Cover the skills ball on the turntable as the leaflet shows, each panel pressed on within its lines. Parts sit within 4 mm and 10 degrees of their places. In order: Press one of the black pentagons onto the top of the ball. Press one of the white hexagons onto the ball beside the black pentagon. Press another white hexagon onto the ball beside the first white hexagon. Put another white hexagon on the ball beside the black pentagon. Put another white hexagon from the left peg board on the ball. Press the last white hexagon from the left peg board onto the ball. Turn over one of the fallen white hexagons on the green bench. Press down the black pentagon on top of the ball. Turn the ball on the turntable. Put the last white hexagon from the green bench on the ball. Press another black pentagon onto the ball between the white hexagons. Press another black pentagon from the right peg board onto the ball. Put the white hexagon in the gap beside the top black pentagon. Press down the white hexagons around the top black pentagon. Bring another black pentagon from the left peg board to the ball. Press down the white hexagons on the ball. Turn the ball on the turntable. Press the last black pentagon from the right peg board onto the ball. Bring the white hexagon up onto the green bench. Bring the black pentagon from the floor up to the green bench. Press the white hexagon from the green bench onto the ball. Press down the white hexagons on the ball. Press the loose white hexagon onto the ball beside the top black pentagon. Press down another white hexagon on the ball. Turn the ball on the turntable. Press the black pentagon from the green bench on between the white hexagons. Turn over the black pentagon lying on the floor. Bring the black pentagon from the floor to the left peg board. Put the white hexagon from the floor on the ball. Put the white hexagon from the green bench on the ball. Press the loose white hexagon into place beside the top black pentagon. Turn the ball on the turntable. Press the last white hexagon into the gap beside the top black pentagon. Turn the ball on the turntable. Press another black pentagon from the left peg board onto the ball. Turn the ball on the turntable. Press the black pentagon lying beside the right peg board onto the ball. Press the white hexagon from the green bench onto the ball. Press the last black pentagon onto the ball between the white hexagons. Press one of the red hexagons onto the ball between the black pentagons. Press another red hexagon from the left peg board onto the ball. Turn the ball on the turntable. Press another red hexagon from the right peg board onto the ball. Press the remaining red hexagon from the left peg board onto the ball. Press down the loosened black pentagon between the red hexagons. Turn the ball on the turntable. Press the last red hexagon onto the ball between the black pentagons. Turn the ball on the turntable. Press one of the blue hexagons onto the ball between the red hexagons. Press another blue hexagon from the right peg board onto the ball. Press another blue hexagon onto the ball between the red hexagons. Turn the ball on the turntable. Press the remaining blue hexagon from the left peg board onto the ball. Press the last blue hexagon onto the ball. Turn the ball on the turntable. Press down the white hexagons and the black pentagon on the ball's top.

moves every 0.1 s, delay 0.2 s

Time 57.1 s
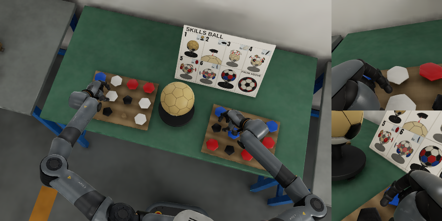C571 R570875359461591487483507598017t516523624i525569625m506544576r487540567e636821262 L433875399542591499512494401024t517482624i526426625m506456575r487460567e406793293

R492505498 L505503500500499500500
R494505498 L501504499
R496504499
R499503500
R500502500
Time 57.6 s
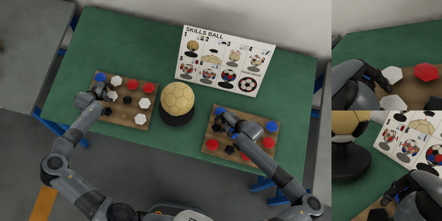C571 R565878358461591487483507598017t516523624i525569625m506544576r487540567e634823263 L437877398542591500514494401024t517482624i526426625m506456575r487460567e406793293

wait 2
L500500500
hold
R500501500 L500501500
hold
R500502500 L500502501
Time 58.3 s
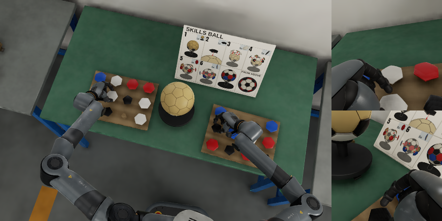C571 R565879358461591487483507598017t516523624i525569625m506544576r487540567e634824263 L437877398542591501513494401024t517482624i526426625m506456575r487460567e406793293

R500502501 L500502501
R500502501 L500502500
R500501500 L500501500
R500502500 L500502500
R500502500 L500502501
